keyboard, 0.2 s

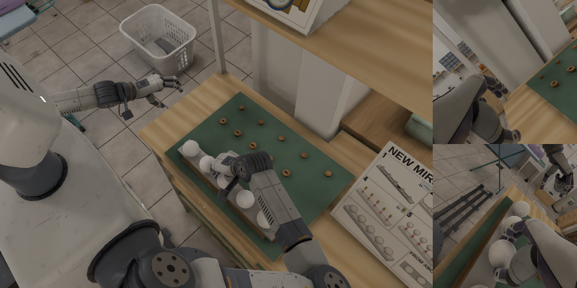R -80 940 438, 0 100 -1, -74 0 67, 47, tips 14 16 124, 24 78 125, 6 78 125, -10 43 56, -22 42 51. L -264 886 740, 41 88 23, -77 47 -43, 71, tips 15 -4 124, 23 -90 125, 6 -90 125, -10 -40 66, -21 -39 60. Base. Camera 1022, -10 85 52, 99 12 0

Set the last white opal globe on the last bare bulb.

R> s1 e23 x15
